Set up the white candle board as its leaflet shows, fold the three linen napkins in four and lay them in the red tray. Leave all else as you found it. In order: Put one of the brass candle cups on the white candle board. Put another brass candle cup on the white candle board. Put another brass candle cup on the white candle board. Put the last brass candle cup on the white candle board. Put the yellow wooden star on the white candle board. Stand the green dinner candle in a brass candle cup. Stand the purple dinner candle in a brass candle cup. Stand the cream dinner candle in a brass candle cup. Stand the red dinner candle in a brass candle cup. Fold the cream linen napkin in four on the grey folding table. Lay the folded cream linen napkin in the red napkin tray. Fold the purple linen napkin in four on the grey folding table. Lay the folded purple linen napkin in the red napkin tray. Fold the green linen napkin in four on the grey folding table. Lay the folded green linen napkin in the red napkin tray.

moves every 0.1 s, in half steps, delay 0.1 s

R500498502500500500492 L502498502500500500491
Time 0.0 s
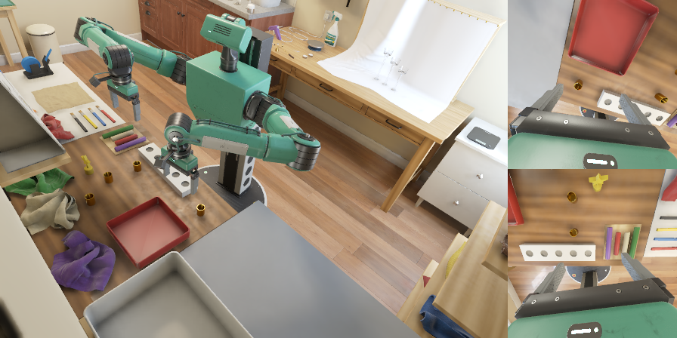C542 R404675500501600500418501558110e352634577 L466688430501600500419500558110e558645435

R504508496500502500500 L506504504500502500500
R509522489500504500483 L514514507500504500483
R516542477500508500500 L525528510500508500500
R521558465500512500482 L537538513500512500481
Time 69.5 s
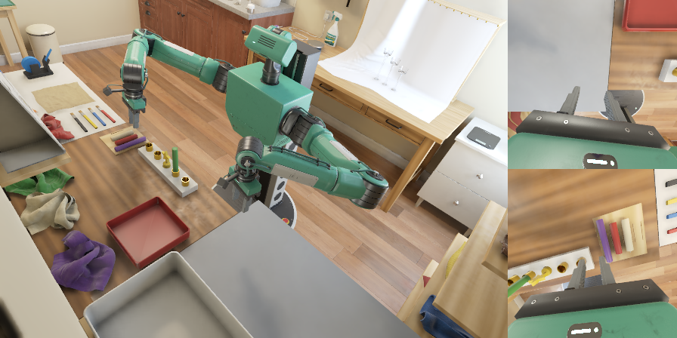C542 R404698513490599490437502578026e395651611 L516691416500600500444500583048e607654412

R504520532480494525500
R504520532480496525500
R504522532478496524500
R504522532478494524500
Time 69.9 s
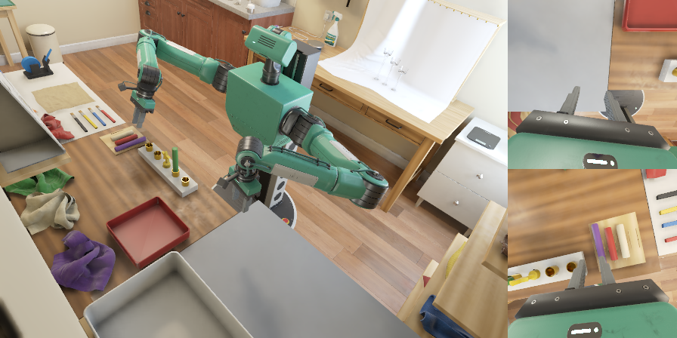C542 R404702520472592474434501575026e397656625 L516691416500600500444500583048e607654412

R504520530480494523500
R504526526480494523500
R504534522483496519500
R505546516491498511500
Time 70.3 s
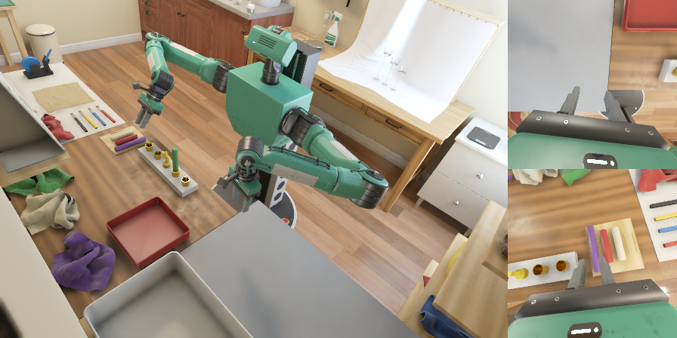C542 R405708526458581458430501572026e402664639 L516691416500600500444500583048e607654412

R503554508
R502546504500500500500e500506498
R502530502
R502512502
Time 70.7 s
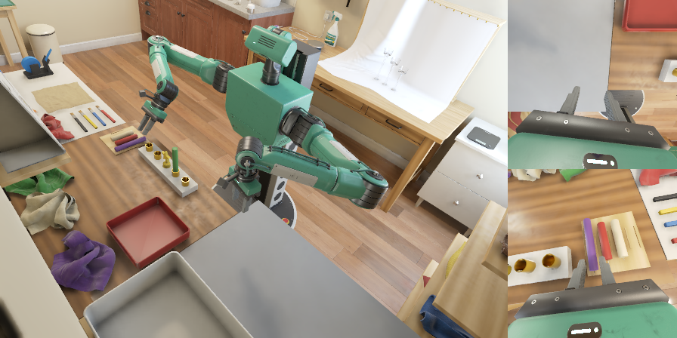C542 R405720529454577455429500571026e403668642 L516691416500600500444500583048e607655412

hold
hold
hold
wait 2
R502498498
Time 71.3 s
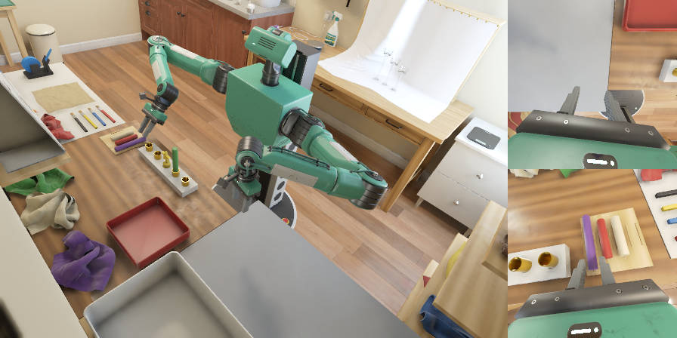C542 R405721529454577455429500571026e403669642 L516691416500600500444500583048e607655412

hold
R500498500
hold
hold
hold
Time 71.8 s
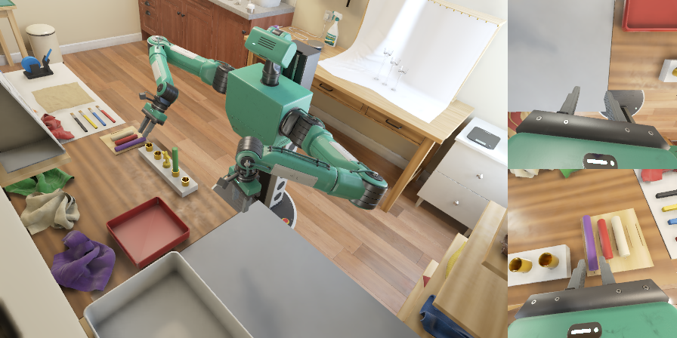C542 R405721528455577455429500571026e403668642 L516691416500600500444500583048e607655412

R502502502
R502504502
R502508500
R502510500
R502510500
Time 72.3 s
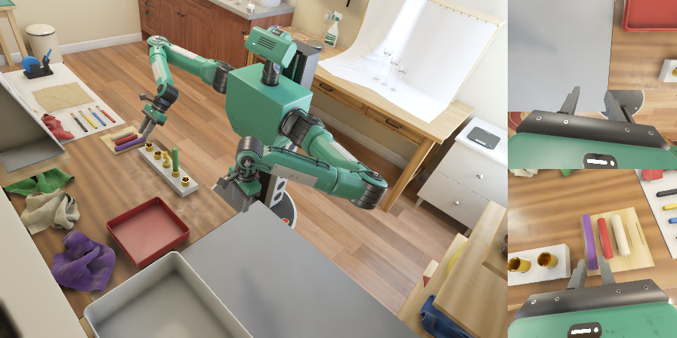C542 R406722528455577455429500571026e403669641 L516691416500600500444500583048e607655412

R502508500
R500510500
R500510500
R498508500
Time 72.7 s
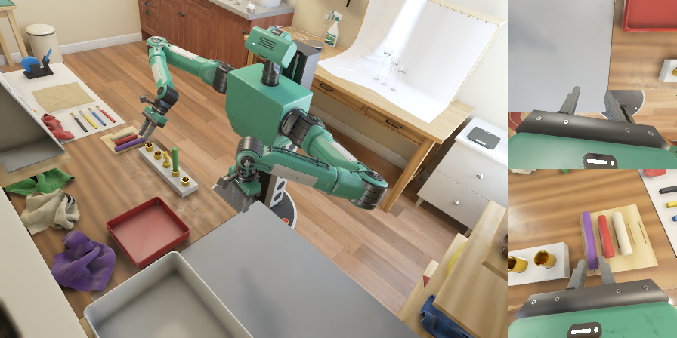C542 R406724528455577455429500571026e402669641 L516691416500600500444500583048e607655412

R498508500
R500510500
R500510498
R498506498
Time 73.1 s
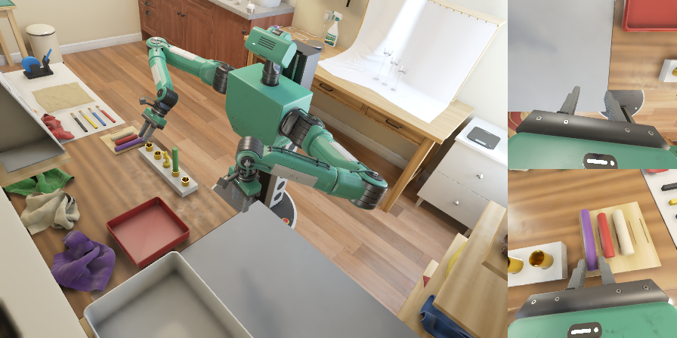C542 R405727528455577455429500571026e402670640 L516691416500600500444500583048e607655412

R500502500
hold
hold
hold
R500500500498500500492
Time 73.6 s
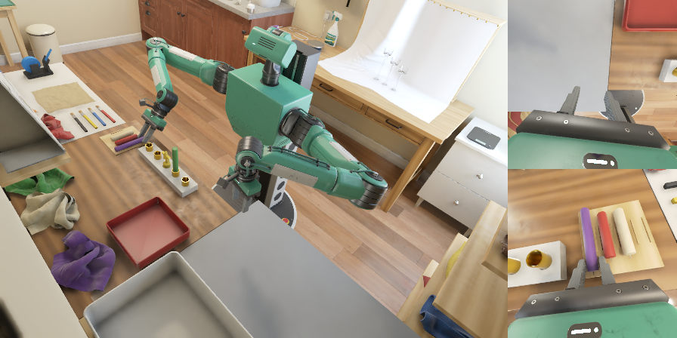C542 R405728528454577455429500571026e402670640 L516691416500600500444500583048e607655412

hold
R500498502500500500492
hold
hold
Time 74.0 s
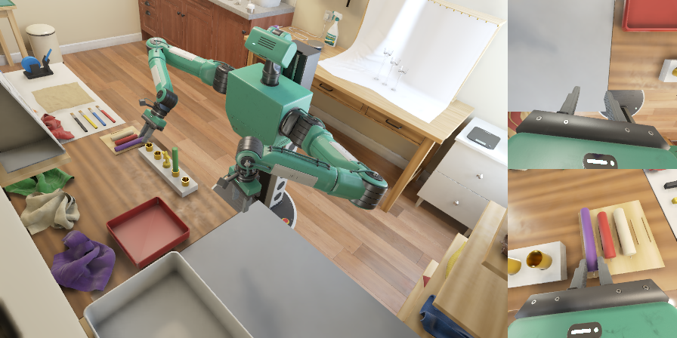C542 R405728528455577454429500571020e402671640 L516691416500600500444500583048e607655412

hold
R502482500
R502460500
R500438498
R498424496
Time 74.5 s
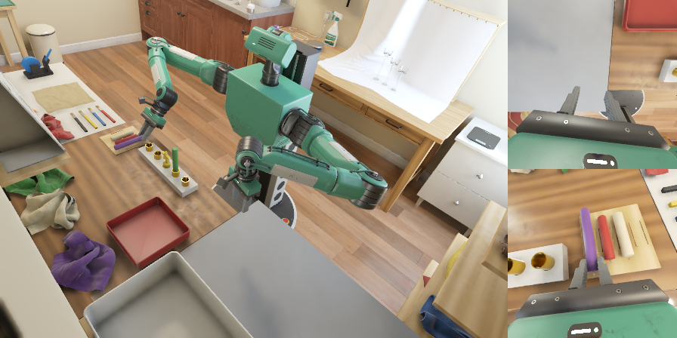C542 R405724527455577454429500571020e402670641 L516691416500600500444500583048e607655412

R499430492506502494500
R501444488513504487500e486462467
R503458486518506479500e485456455
R505464486520506475500
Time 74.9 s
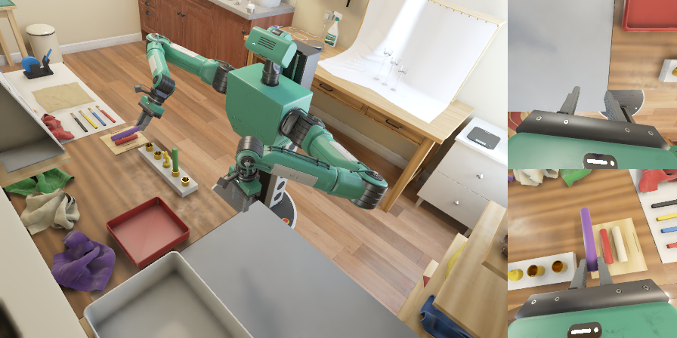C542 R404710525458581459430501572020e401664637 L516691416500600500444500583048e607655412

R505466484520506475500
R505468484520506475500
R505468484520506475500
R505468484520508477500
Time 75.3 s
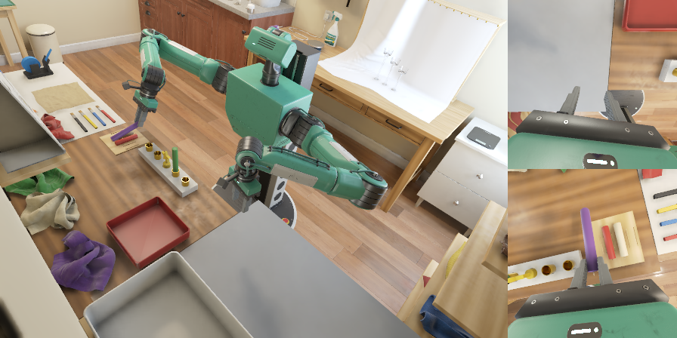C542 R405702522474593474434502575020e398656627 L516691416500600500444500583048e607655412

R505468482520508477500
R505466482520506475500
R505468484520506475500
R507470484520506475500e498474446
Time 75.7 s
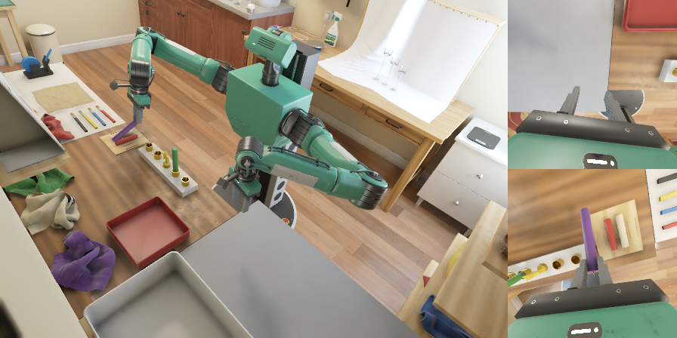C542 R406695518491599490439503579020e396650615 L516691416500600500444500583048e607655412

R509472485520506475500
R511470485520506475500
R513474485520506475500
R513474483520506475500
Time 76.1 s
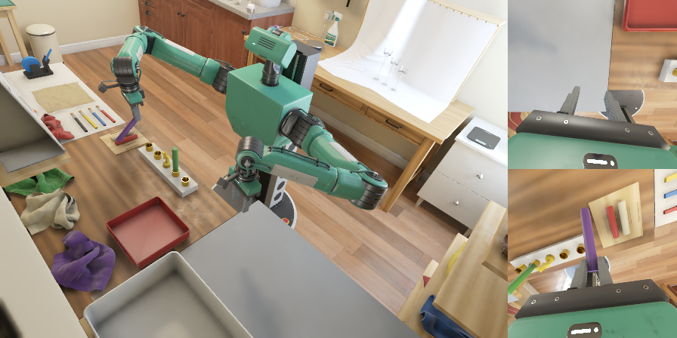C542 R408689514510599505443502582020e396645604 L516691416500600500444500583048e607655412

R516474479518506475500
R518472475516508473500
R522476474516508473500
R524478474516508473500
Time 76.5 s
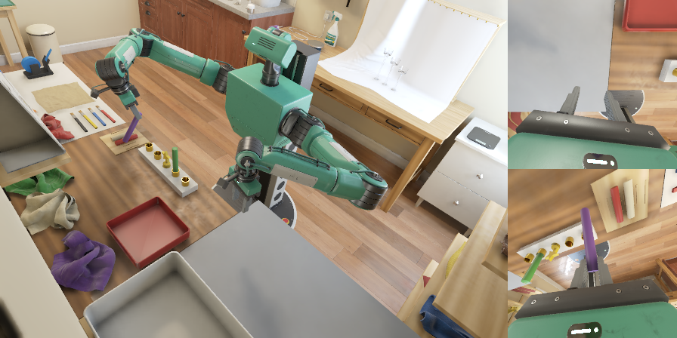C542 R411683509531593518448501585020e396644592 L516691416500600500444500583048e607655412

R526482474516508471500e504502446
R528484474514506471500
R528486474514506473500
R528488474516508473500
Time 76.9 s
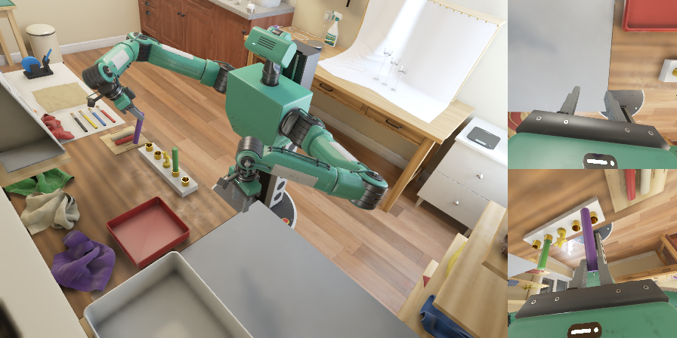C542 R417679502551582526453501588020e397645581 L516691416500600500444500583048e607655412

R532490478516508473500
R537494485514506475500
R546504497507504484500
R550516508e498506506
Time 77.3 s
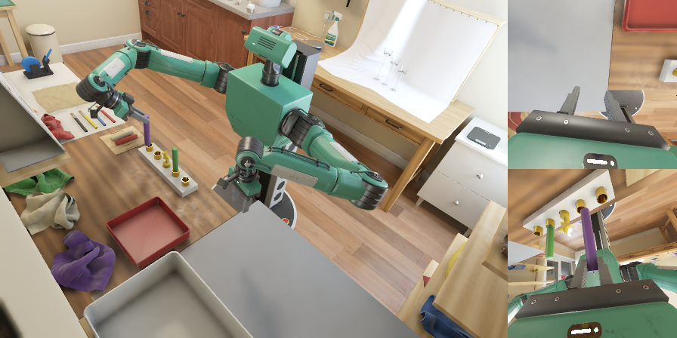C542 R424678497568566532458500591020e397649572 L516691416500600500444500583048e607655412

R533522511e498504506
R512524507
R502516502
R500504502
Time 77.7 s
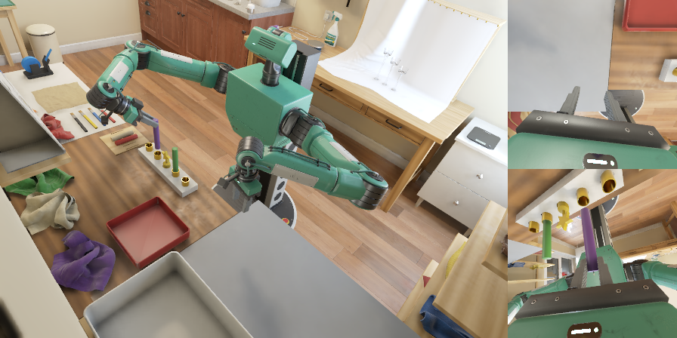C542 R431682498570564532458500591020e396650574 L516691416500600500444500583048e607655412

hold
hold
hold
hold
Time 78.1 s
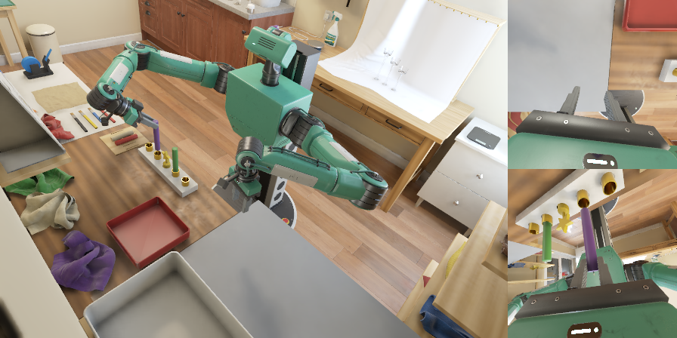C542 R431683498569564532458500591020e396651574 L516691416500600500444500583048e607655412

R500498504
hold
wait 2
R500502502
R500506500
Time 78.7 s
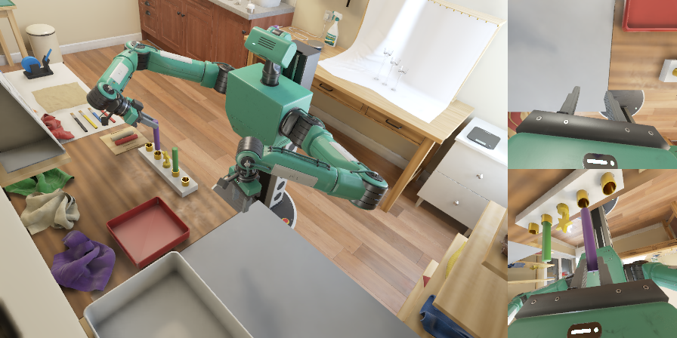C542 R431683498569564532458500591020e396651574 L516691416500600500444500583048e607655412

R500508500
R502508500
R502510502
R500510502
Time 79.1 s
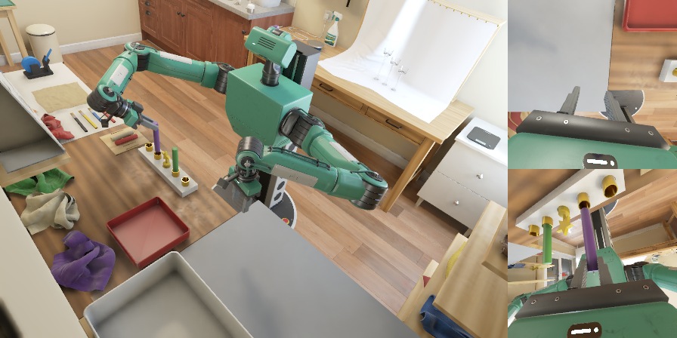C542 R431685498569564532458500591020e396652574 L516691416500600500444500583048e607655412

R500510502
R500510502
R500510502
R502508502
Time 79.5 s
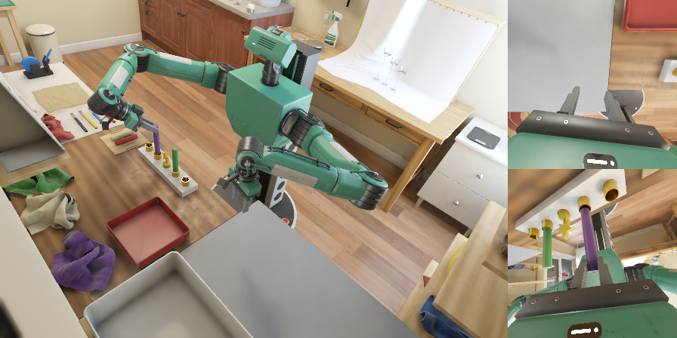C542 R431688498570564532458500591020e396653574 L516691416500600500444500583048e607655412

R502508502
R500510502
R500510502
R502498502
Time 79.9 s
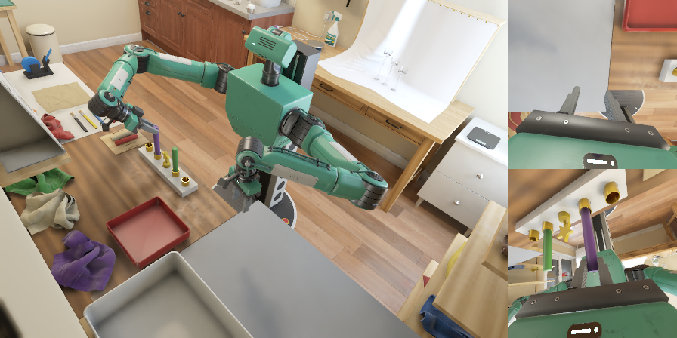C542 R431690498569564532458500591020e396654574 L516691416500600500444500583048e607655412

hold
hold
hold
hold
hold
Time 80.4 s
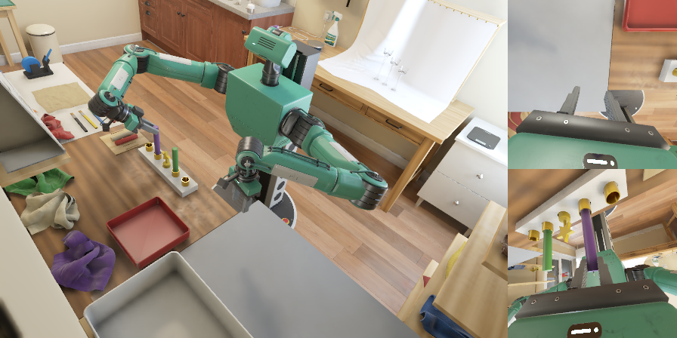C542 R431689497569565532458500591020e396654574 L516691416500600500444500583048e607655412

R500500502
R500506502
R500510502
R500512504
R502516504
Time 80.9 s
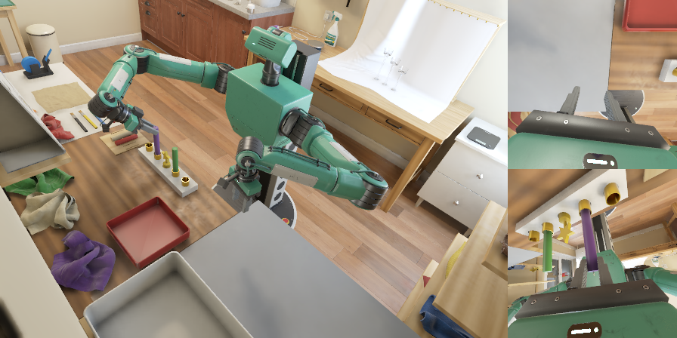C542 R431690497570564532458500591020e395655574 L516691416500600500444500583048e607655412

R502514502
R502510502
R502510502
R502510504
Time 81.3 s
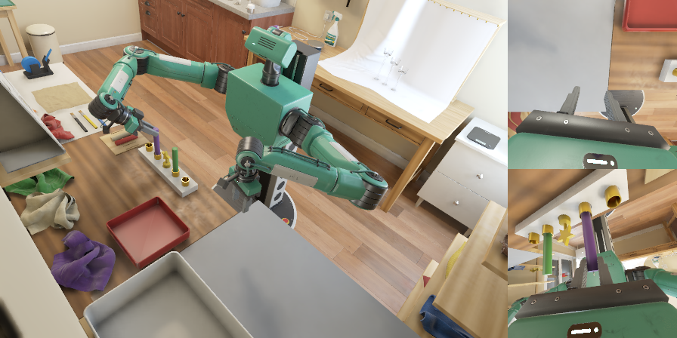C542 R431692497570564532458500591020e395656574 L516691416500600500444500583048e607655412

R502512504
R502512502
R502512502
R502512502
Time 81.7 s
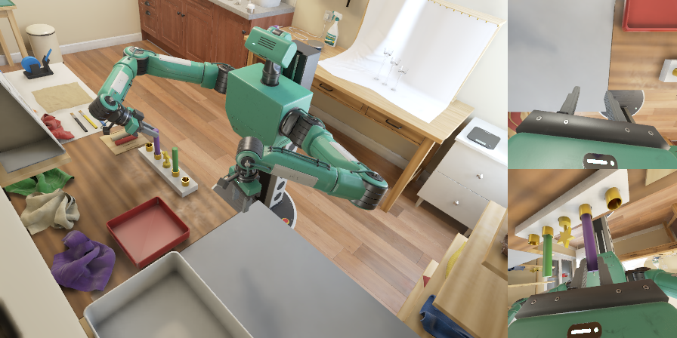C542 R431693497570564532458500591020e395656574 L516691416500600500444500583048e607655412

R502512504
R502510504
R502512502
R502512502
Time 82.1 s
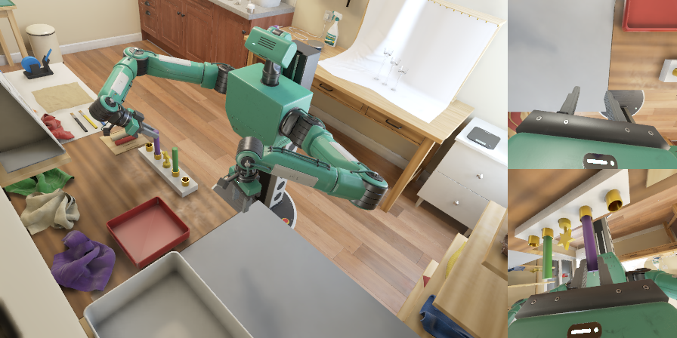C542 R431695497570564532458500591020e395657574 L516691416500600500444500583048e607655412

R502512502
R502512504
R502514504
R502516502
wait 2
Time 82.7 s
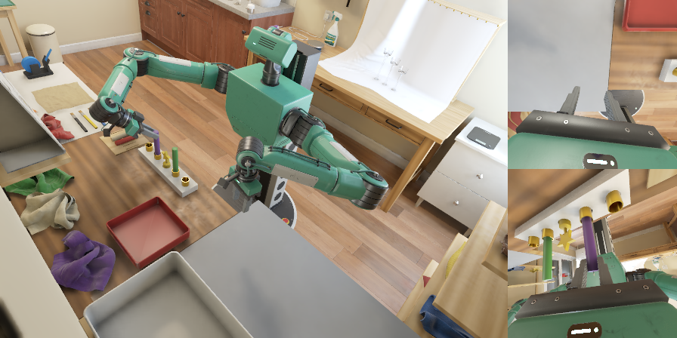C542 R431695497570564532458500591020e395658573 L516691416500600500444500583048e607655412

R502518504
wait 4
R502512504
R502508504500500502516
hold
hold
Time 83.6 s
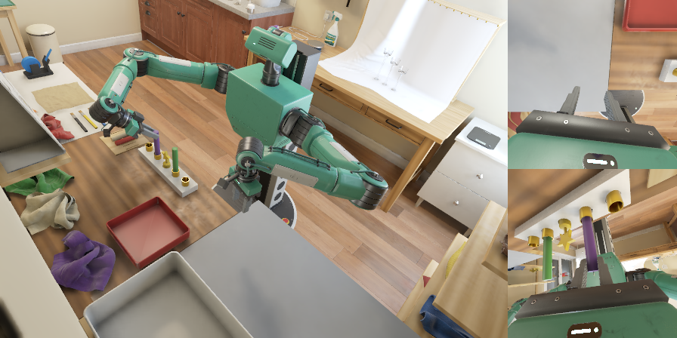C542 R431695497570564532458500591026e395658574 L516691416500600500444500583048e607655412

R502496502500500502500
hold
hold
hold
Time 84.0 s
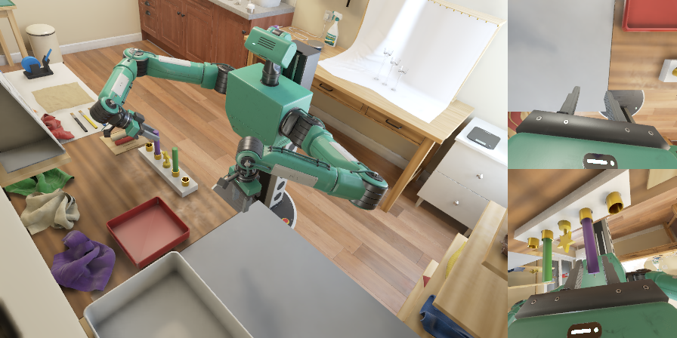C542 R431696498569564532458500591036e395658574 L516691416500600500444500583048e607655412

R490486497
R479468492
R465452489
R457446489498500502497
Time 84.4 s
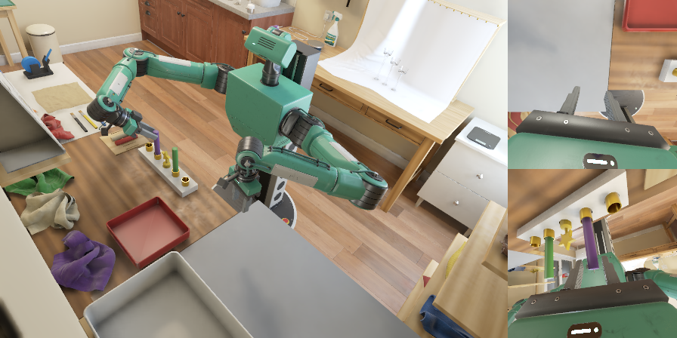C542 R428693496569565532458500591036e395657572 L516691416500600500444500583048e607655412

R458460495493496510500
R464482505489494519500e506472500
R467500512486492525500e503474512
R469506516484490527497e503470520
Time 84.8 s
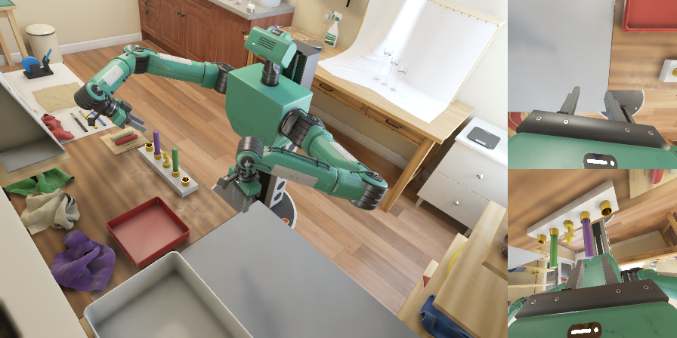C542 R419685495564571530456501590033e397652571 L516691416500600500444500583048e607655412

R469508518484490529500e502472526
R469508518484492529500e500482530
R470510520484492527500e497490534
R470512524484490527496e495494536
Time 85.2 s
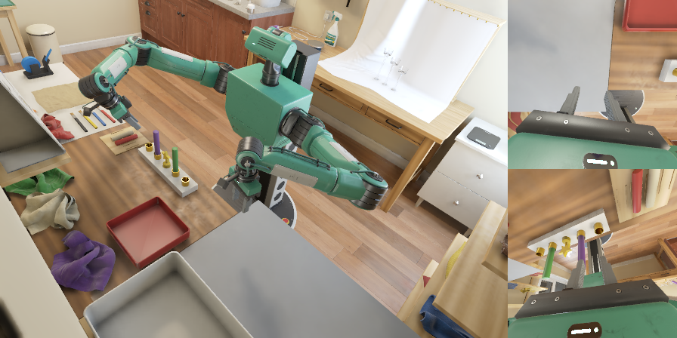C542 R412687498545586525450501586030e397646578 L516691416500600500444500583048e607655412

R470514528484490527500e497492546
R472516532482492527500e496496552
R476516532482494527500
R480516531480494527500
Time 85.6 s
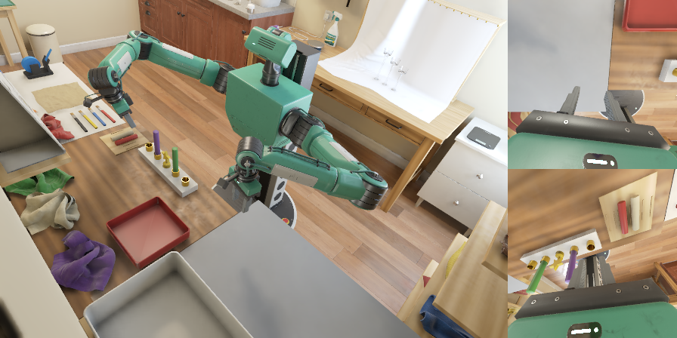C542 R405690504525596516444501583026e396645588 L516691416500600500444500583048e607655412

R480518531480494525500
R479518535480494525500
R481518537478496524500
R483520539478496524500
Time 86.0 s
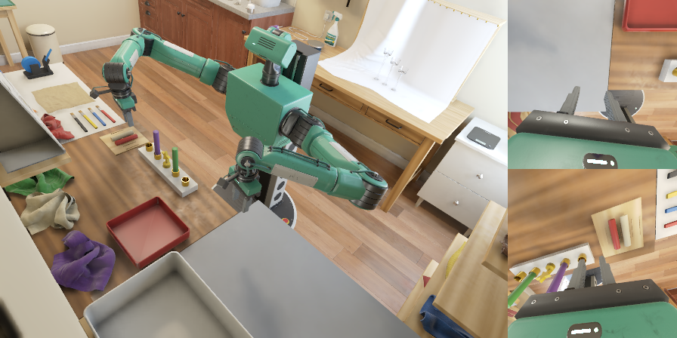C542 R400694511505600502440501580026e395647603 L516691416500600500444500583048e607655412

R483522541478494524500
R483522543480494525500
R485522543480494525500
R485522543478494524500e520528580
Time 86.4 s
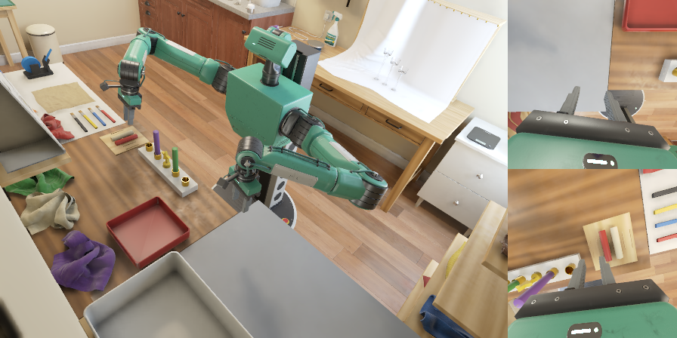C542 R396699519486598485436502577026e397653620 L516691416500600500444500583048e607655412

R485520543478496524500
R485518543480496525500
R485520543480494525500
R485522541480494523500
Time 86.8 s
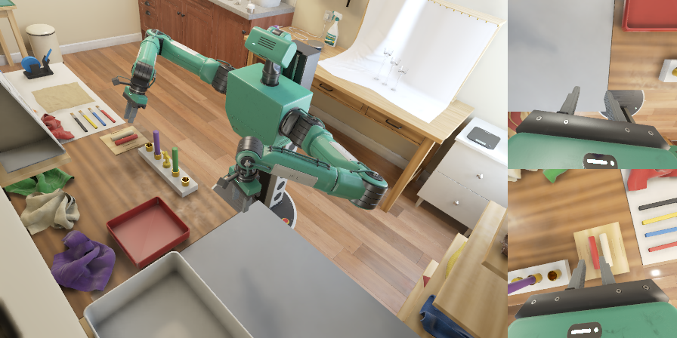C542 R393704529468590469433502574026e402660638 L516691416500600500444500583048e607655412

R487526537480496523500
R490532529483496519500
R497546520489498511500
R499554510
